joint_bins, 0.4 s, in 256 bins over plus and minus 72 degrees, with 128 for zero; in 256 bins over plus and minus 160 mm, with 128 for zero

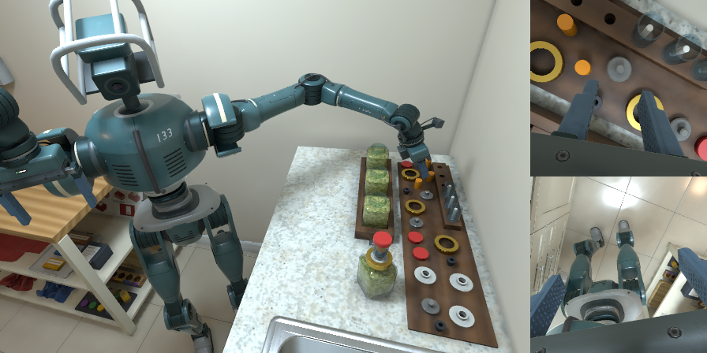R joints 145 40 -103 110 -44 98 -112, 321 -147 395, 0 0 -100, 0 -100 0, 110. L joints 85 110 -93 77 -103 65 44, 228 785 125, 12 38 -92, 95 -30 -1, 40. Torso joints 485. Base. Camera 855 146 761, -77 16 -61, 29 95 -11

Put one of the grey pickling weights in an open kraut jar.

128 128 128 128 128 128 128 255 127 116 115 105 143 117 115 92 127 128 128 128
